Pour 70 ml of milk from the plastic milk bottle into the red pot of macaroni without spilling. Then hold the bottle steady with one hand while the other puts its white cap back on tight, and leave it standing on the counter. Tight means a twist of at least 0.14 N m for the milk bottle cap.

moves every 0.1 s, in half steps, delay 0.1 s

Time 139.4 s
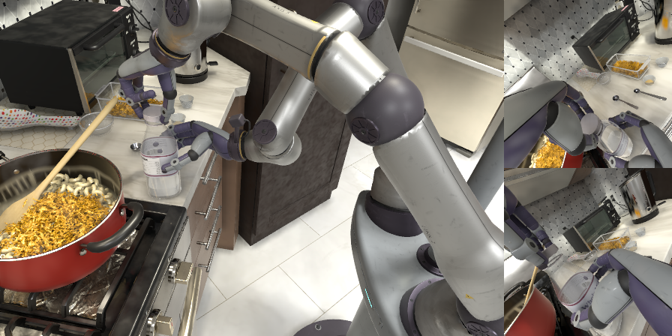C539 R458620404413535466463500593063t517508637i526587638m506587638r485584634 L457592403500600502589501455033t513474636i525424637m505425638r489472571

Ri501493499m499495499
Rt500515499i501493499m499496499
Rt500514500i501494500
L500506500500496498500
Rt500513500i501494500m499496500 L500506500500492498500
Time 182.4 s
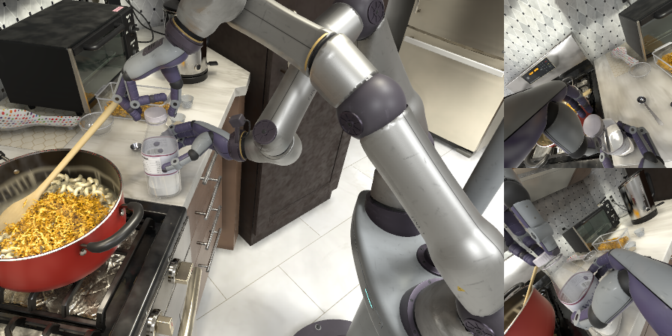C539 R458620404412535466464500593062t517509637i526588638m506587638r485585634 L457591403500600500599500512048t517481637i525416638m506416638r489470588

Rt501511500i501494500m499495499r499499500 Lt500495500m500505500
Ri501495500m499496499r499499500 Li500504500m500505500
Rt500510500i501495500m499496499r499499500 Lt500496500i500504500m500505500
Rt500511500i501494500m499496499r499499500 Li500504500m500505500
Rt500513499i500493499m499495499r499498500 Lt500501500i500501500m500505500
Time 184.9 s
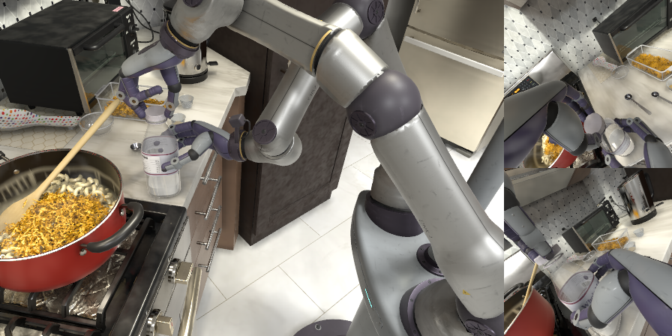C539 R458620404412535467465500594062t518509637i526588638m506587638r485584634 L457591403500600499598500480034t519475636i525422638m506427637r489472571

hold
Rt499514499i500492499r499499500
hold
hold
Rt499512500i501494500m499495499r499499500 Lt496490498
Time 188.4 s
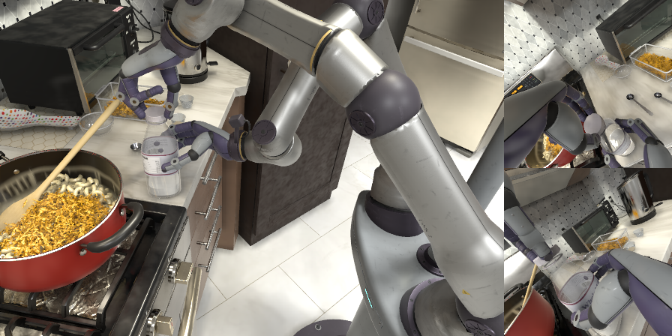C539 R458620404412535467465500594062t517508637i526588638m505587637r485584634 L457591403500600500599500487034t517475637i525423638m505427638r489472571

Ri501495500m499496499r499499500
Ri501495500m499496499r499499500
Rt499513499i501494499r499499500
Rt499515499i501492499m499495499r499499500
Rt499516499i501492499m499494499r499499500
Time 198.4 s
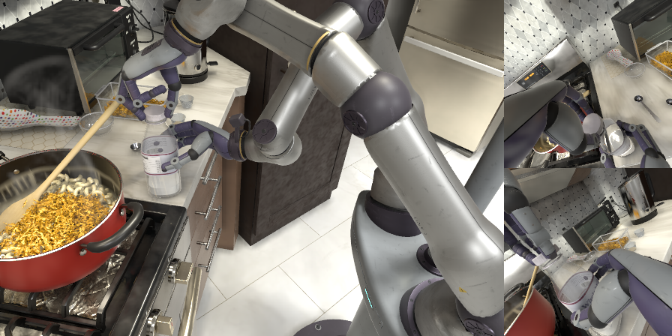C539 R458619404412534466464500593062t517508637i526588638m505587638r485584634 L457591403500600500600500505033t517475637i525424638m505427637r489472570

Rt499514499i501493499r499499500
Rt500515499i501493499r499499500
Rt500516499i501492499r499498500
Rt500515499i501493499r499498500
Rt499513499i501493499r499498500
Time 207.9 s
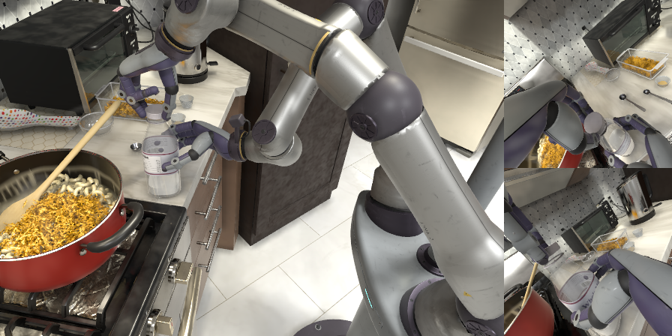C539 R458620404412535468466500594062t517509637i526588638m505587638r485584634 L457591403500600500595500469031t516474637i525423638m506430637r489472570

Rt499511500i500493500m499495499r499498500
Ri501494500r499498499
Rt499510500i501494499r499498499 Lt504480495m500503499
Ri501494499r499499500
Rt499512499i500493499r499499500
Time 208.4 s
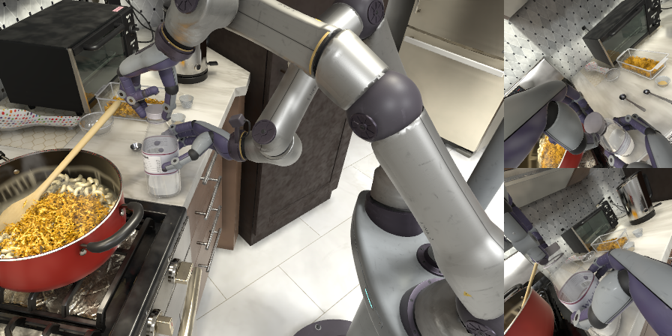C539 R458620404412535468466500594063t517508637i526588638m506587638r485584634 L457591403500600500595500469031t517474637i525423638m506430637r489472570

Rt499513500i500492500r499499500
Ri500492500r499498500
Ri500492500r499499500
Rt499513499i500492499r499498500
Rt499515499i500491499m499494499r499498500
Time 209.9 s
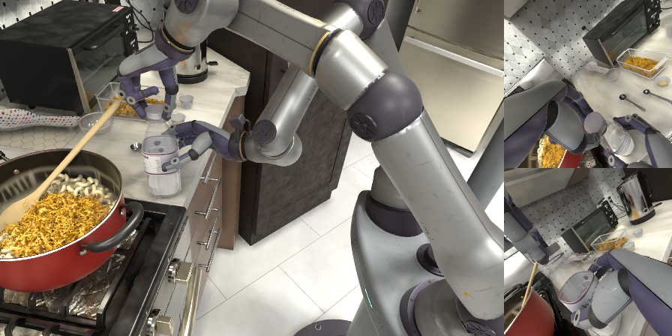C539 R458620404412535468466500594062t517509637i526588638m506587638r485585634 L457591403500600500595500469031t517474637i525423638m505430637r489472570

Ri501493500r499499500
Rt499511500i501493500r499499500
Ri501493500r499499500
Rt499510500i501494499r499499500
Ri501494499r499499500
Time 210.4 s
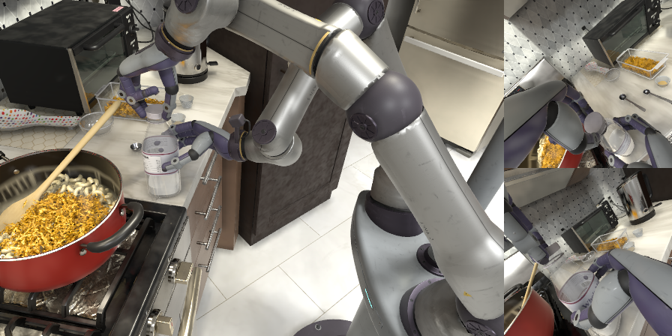C539 R458620404412535468466500594063t517509637i526588638m506587638r485585634 L457591403500600500595500469031t517474637i525423638m505430637r489472570

Rt499512500i501493499r499499500
Rt499513499i500492499r499498500
Rt499514499i500491499r499498500
Ri500491499m499494498r499498500
Ri500492499r499498500
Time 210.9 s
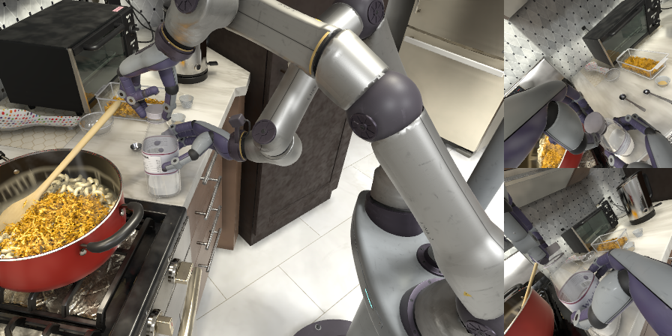C539 R458620404412535468466500594062t517509637i526588638m506587638r485584634 L457591403500600500595500469031t517474637i525423638m506430637r489472570

Rt499513500i501492500r499498500
Rt499512499i501493499m499495499r499498500
Ri501493499r499498500
Ri501493499r499498500 Lt502480494m500502499
Rt499511500i501493500r499498500
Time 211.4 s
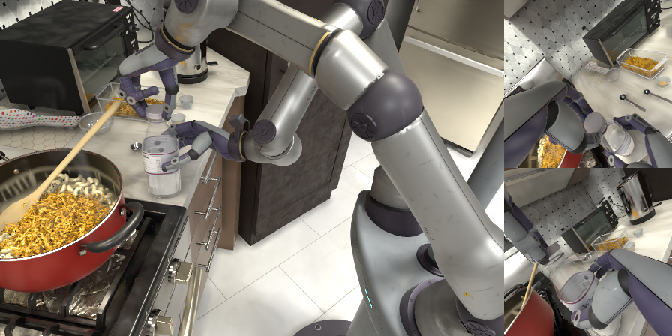C539 R458620404412535468465500594062t517509637i526588638m506587637r485584634 L457591403500600500595500469031t517474637i525423638m505430637r489472570

Rt499510500i501494500r499498500
Rt499509500i501494500m499496499r499498500
Rt499510500i501494500r499498499
Rt499512499i501493499m499495499r499498499
Rt499513499i501492499r499498500
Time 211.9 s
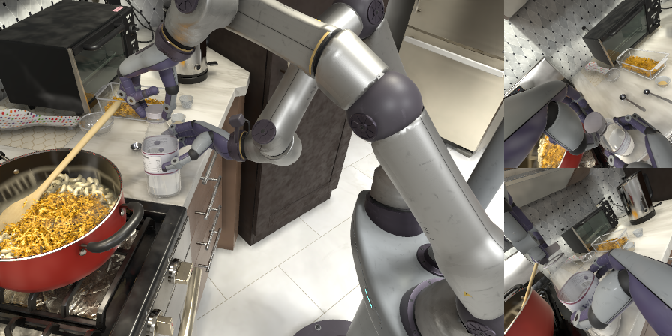C539 R458620404412535468466500594063t517508637i526588638m506587637r485584634 L457591403500600500595500469031t517473636i525423638m505430637r489472570

Rt499514499i500492499m499494499r499499500
Ri501492500r499499500
Rt499512500i501493500r499498500
Rt499511500i501494500m499495499r499499500
Rt499510500i501494499r499499500
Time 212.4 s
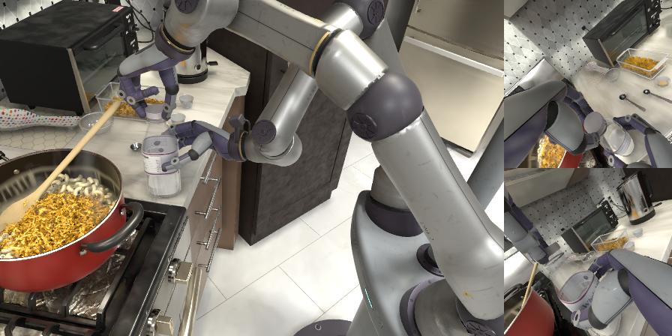C539 R458620404412535468466500594062t517509637i526588638m506587637r485584634 L457591403500600500595500469031t517473636i525423638m505430637r489472570

Ri501494499r499499500
Rt499511499i501493499r499498500
Rt498513500i501492500m499494499r499498500
Ri501492500m499494499r499498500
Ri501492500m499494499r499498499
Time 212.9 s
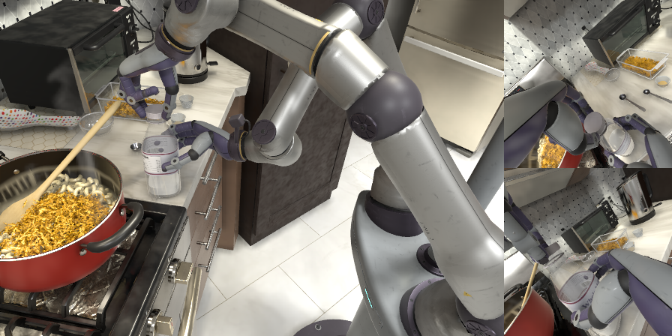C539 R458620404412535468466500594063t517509637i526588638m505587638r485584634 L457591403500600500595500469031t517473636i525423638m506430637r489472570

Rt499514499i501492499m499494499r499498499
Rt499516499i500491499r499498500
Rt499517499i500490499m499493499r499499500
Rt499516499i500490499m499493499r499498500
Rt498515499i500491499m499494499r499498500
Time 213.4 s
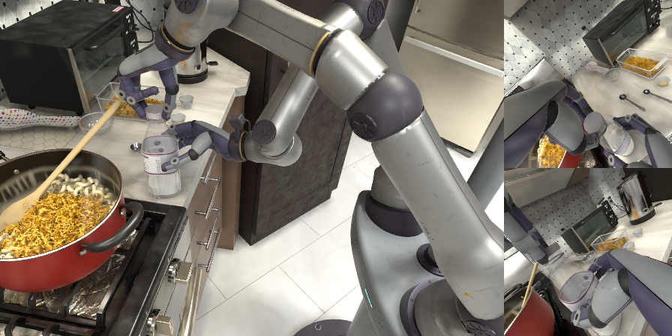C539 R458620404412535468466500594062t517509637i526588638m506587638r485584634 L457591403500600500595500469031t517473636i525423638m505430637r489472570

Rt498513499i501492499r499498500
Ri501492499r499498500
Rt499512499i501493499r499498500
Rt499511500i501493500m499495499r499498500
Ri501494500m499495499r499499500
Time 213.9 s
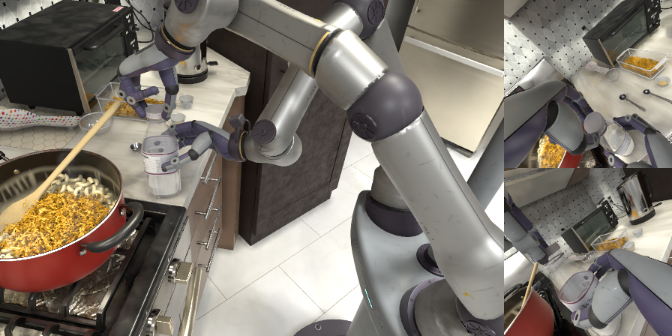C539 R458620404412535468466500594062t517509637i526588638m506587638r485584634 L457591403500600500595500469031t517473636i525423638m505430637r489472570

Rt499510500i501494500r499499500
Rt499511499i501493499r499498500
Rt499514499i501492499m499494499r499498499
Rt499515499i500491499r499498499
Ri501492499r499498500
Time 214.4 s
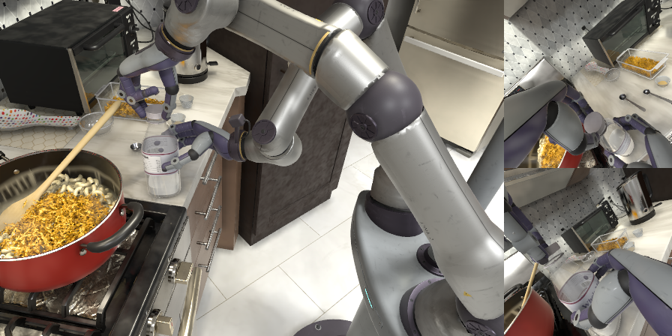C539 R458620404412535468466500594062t517509637i526588638m505587638r485584634 L457591403500600500595500469031t517473636i525423638m506430637r489472570

Rt499513499i501492499r499499500
Ri501493500m499495499r499499500
Rt499511500i501493500m499495499r499499500
Rt499510500i501494500r499499500
Rt499509500i501494500m499496499r499499500 Lt503482496m500502500
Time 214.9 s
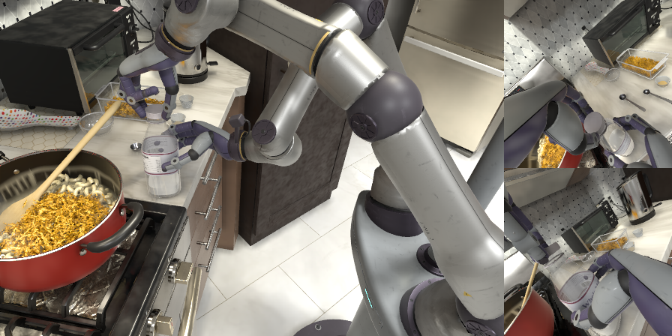C539 R458620404412535468466500594062t517509637i526588638m506587638r485584634 L457591403500600500595500469031t517473636i525423638m506430637r489472570

Ri501494500r499499500 Lt501491498i499508498m500501500
Rt499512500i501493499m499495499r499499500 Lt500501500i500499500m500500499
Rt499513500i500492499r499498500 Lm500499500
Rt499514499i500491499m499494499r499498500 Lt500501500i500498500m500498500
Rt499516499i500491499r499498500 Lt500501500i500498500m500497500
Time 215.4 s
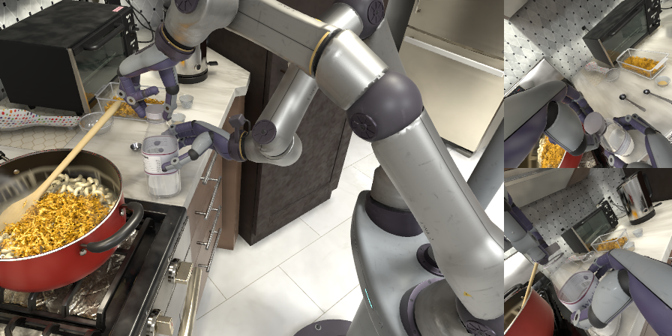C539 R458620404412535468466500594063t517509637i526588638m505587638r485584634 L457591403500600500595500469035t516476637i525421638m505428637r489472570

Rt499517499i500490499m499493499r499497499 Lt500503500i500497500m500496500
Rt499516499i500490499m499493498r499497499 Lt500507500i500496500m500490500r500500508
Rt499515499i500491499m499494498r499498500 Lt500505500r500499511
Rt499514499i501493499r499499500 Lt500502500r500499512
Rt499512499i501494499m499495499r499499500 Lr500498509
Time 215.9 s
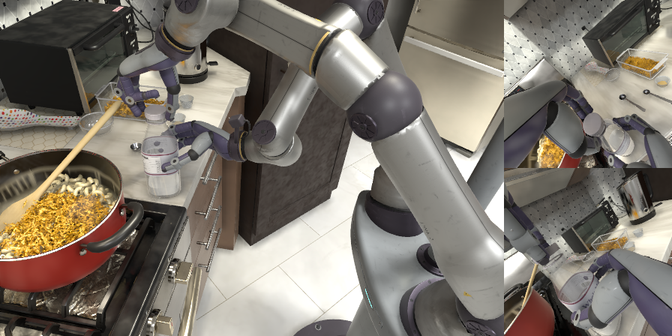C539 R458620404412535467465500594061t517509637i526587638m505586637r485584634 L457591403500600500595500469048t516481637i525416638m505418637r489471581

Ri501494499m499496499r499499500 Lr500498506
Rt500512500i501494500r499499500 Lr500498504
Rt500511500i501495500r499499500
Ri501495500m499496499r499499500 Li500501499
Rt500513499i501494499r499499500
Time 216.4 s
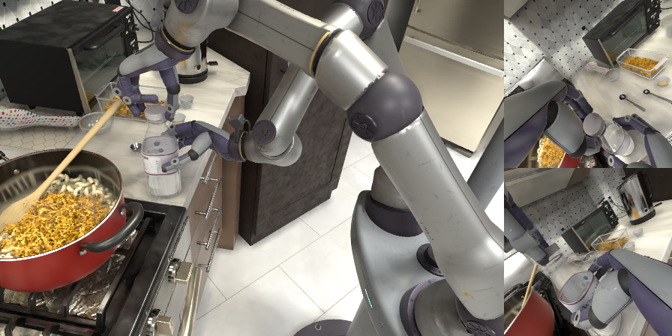C539 R458620404412535467465500594063t517508637i526588638m505587637r485584634 L457591403500600500595500469047t516481637i525416638m505417637r489469588

Rt500515499i501493499m499495499r499499500
Ri501492499m499495499r499498500
Ri501493499m499495499r499498500
Rt500513499i501493499m499495499r499498500
Rt500513500i501493500m499495499r499498500
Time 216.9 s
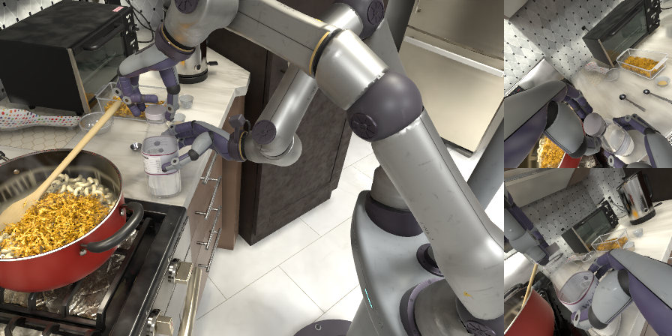C539 R458620404412535468465500594062t517509637i526588638m506587637r485584634 L457591403500600500595500469047t516481637i525417637m506417637r489469588

Rt500512500i501494500m499495499r499498500
Ri501494500m499496499r499499500
Rt500512500i501494500r499499500
Rt500513499i501493499m499495499r499498499 L502500502500492500500
Rt500514499i501493499m499495499r499498499 L502500504500478500500
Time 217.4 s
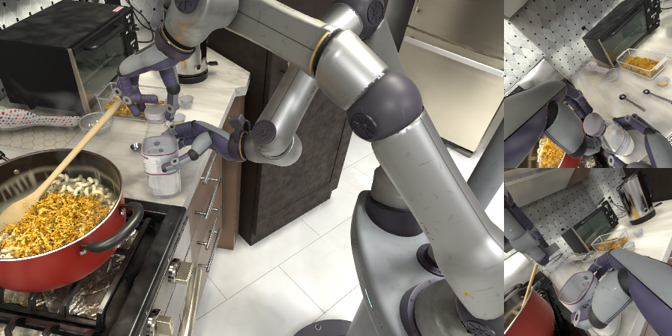C539 R458620404412535468465500594062t517508637i526588638m505587637r485584634 L457591403500600500596500471047t516481637i525417637m506417637r489469588

Rt500515499i501492499m499495499r499498500 L502500504500470500500
Ri501493499m499495499r499499500 L500500500500466500500
Rt501514499i501493499m499495499r499499500 L500500500500466500500
Rt501513500i501494500r499499500 L500500500498468500500
Rt501512500i501494500m499495499r499499500 L500500500498476500500
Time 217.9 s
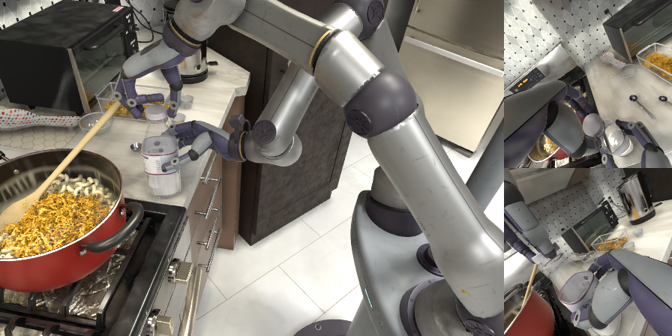C539 R458620404412535468465500594062t517509637i526588638m506587637r485584634 L457591403500600500600500502047t516481637i525417637m505417637r489469588

Rt500511500i501494500m499496499r499499500 L500500500
Ri501494500r499499500
Rt500513499i501493499m499495499r499499500
Rt500515499i501492499m499495499r499498500
Ri501492499m499495499r499498500
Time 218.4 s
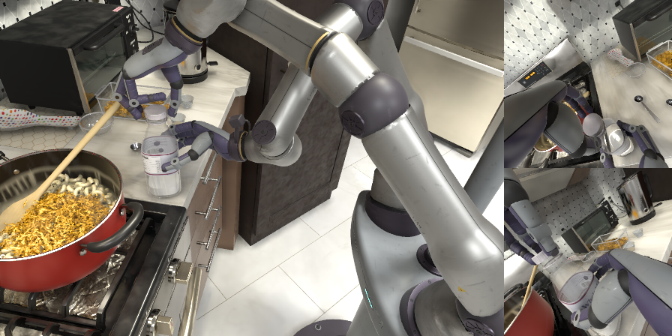C539 R458620404412535468465500594062t517509637i526588638m506587637r485584634 L457591403500600500600500506047t516481637i525417637m505417637r489469588

Rt500514499i501493499m499495499r499498500
Rt500513499i501493499m499495499r499498500
Rt500512500i501494500r499498500
Rt500511500i501494500m499495499r499498500
Ri501494500m499496499r499498500
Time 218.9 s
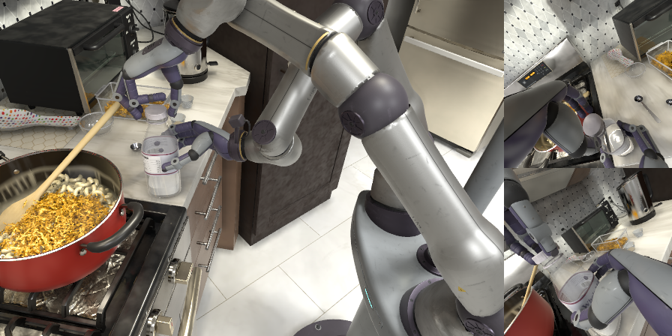C539 R458620404412535468465500594062t517508637i526588638m506587637r485584634 L457591403500600500600500506047t516481637i525417637m505417637r489469588

Ri501494500r499498499
Rt500513499i501494499m499495499r499498499
Rt500514499i501493499m499495499r499498500
Ri501493499m499495499r499499500
Ri501493500r499499500
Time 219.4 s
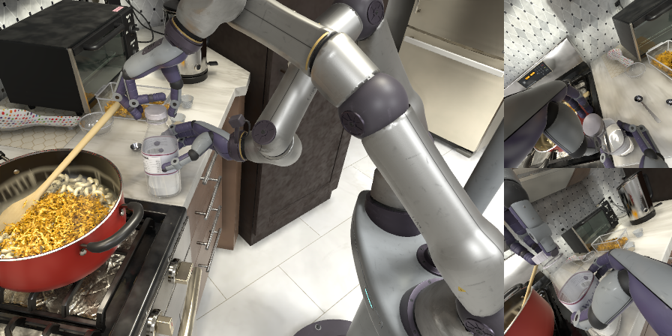C539 R458620404412535468465500594062t517509637i526588638m505587637r485584634 L457591403500600500600500506047t516481637i525417637m506417637r489469588

Rt501512500i501494500r499499500
Rt501511500i501494500r499499500
Ri501494499m499496499r499499500
Ri501494499m499496499r499499500
Ri501494500r499499500
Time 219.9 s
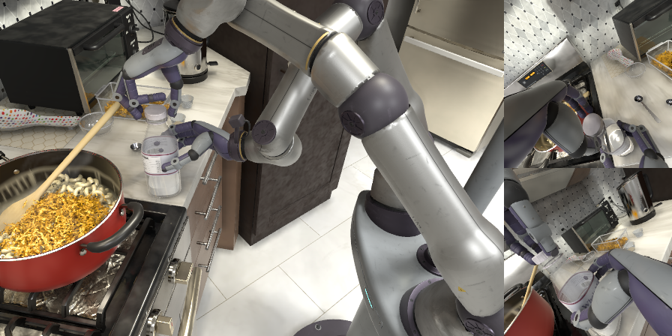C539 R458620404412535468465500594063t517508637i526588638m506587637r485584634 L457591403500600500600500506047t516481637i525417637m505417637r489469588

Rt500513500i501493500r499498500
Rt500514499i501493499m499495499r499498500
Ri501493499m499495499r499498500
Ri501493499m499495499r499498499
Ri501493499m499495499r499498499
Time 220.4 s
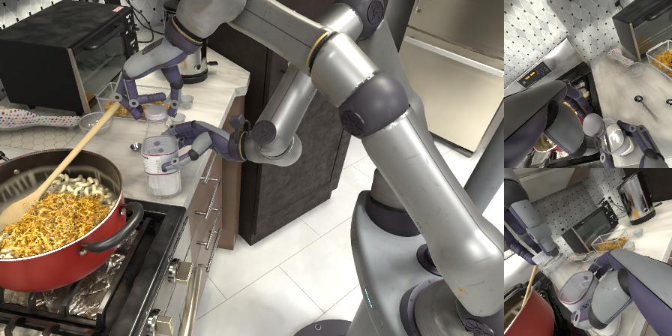C539 R458620404412535468465500594062t517509637i526588638m506587637r485584634 L457591403500600500600500506047t516481637i525417637m505417637r489469588

Rt501512500i501493500r499499500
Rt501511500i501494500r499499500
Ri501494500r499499500
Ri501495500m499496500r499499500
Ri501494500r499499500
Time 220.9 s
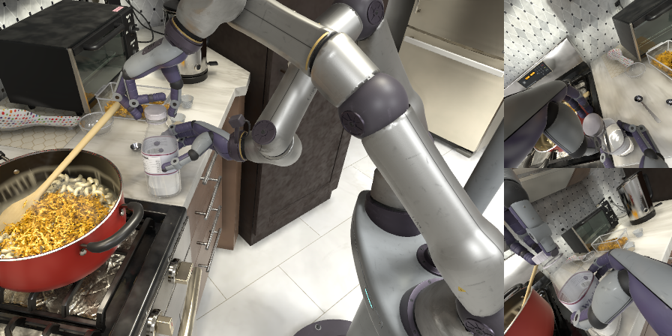C539 R458620404412535468465500594063t517508637i526588638m506587638r485584634 L457591403500600500600500506047t516481637i525417637m505417637r489469588

Rt500512500i501493499m499495499r499499500
Ri501493499m499495499r499499500
Ri501494499m499495499r499499500
Rt501513500i501494500m499495499r499499500
Rt501514500i501493500m499495499r499498500
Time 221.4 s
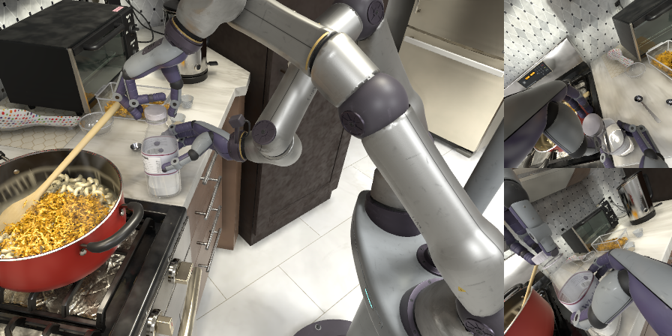C539 R458620404412535468465500594063t517508637i526588638m505587638r485585634 L457591403500600500600500506047t516481637i525417637m505417637r489469588

Rt501515499i501492499m499495499r499498500
Rt501516499i501491499m499494499r499498500
Ri500491499m499494499r499498500
Rt500515499i501492499m499494499r499498500
Rt500514499i501493499m499495499r499498500
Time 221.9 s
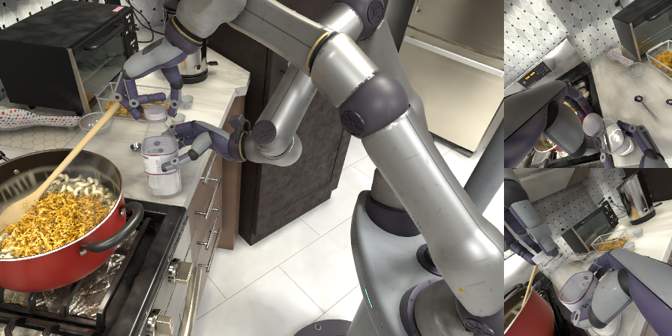C539 R458620404412535468465500594062t517509637i526588638m506587638r485584634 L457591403500600500600500506047t516481637i525417637m505417637r489469588

Rt500512500i501493500m499495499r499498499
Ri501494500m499495499r499498499
Rt500511500i501494500m499496499r499499500
Ri501494499m499496499r499500500
Rt501514499i501493499m499495499r499499500 Lt500496500i500503500m500504500
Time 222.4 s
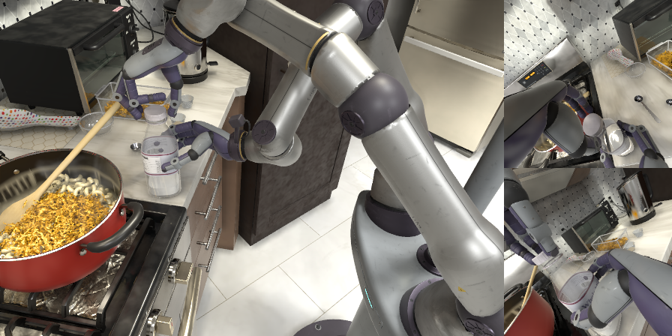C539 R458620404412535468465500594062t517508637i526588638m506587638r485584634 L457591403500600500600500506047t516481637i525417637m506417637r489469588

Rt501516499i501492499m499494499r499499500 Lt500495500i500504500
Rt501517499i501491499m499494499r499498500 Lm500504500
Rt501515499i501492499m499494499r499498500 Lt500496500i500503500m500504500
Rt500514499i501492499m499495498r499498500 Lt500501500i500503500m500504500
Rt500513499i501493499r499499500 Li500500501m500504500
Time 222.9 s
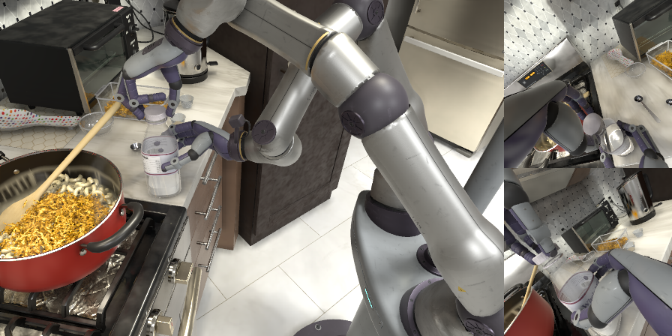C539 R458620404412535468465500594062t517509637i526588638m506587638r485584634 L457591403500600500600500506038t516477637i525421638m506424637r489469588

Rt500512500i501494500m499495499r499499500 Li500498500m500504500
Ri501494500m499496500r499499500 Lm500504500
Rt501511500i501494500m499496500r499499500 Lt500497500i500502500m500499500
Rt501513499i501493499m499495499r499499500 Lt501491499i499506500m500502499r500501497
Rt501515499i501492499m499494498r499498500 Lt501489498i499506499m500503498r500502495
